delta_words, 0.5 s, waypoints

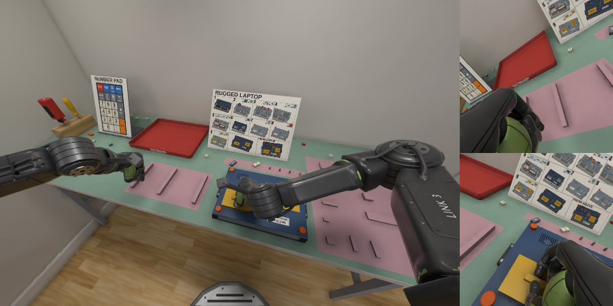R 25 491 299, -33 94 5, 23 3 97, 2, tips 19 34 106, 19 56 108, 7 45 62, -10 43 56, -22 42 51. L -299 411 326, -2 100 -2, 0 -2 -100, 0, tips 21 -44 80, 17 -48 124, 6 -44 74, -10 -40 66, -22 -39 59. Base. Head 0 42. Camera 1323, 0 67 74, 100 0 0

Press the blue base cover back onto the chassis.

R right 1 down 11 near 1 tipaway 0 close 2t499503497i501494496m500500500r500499500l501499500 L tipaway 0t500500500i500499500m500500500r500500501l500500500 B500500500
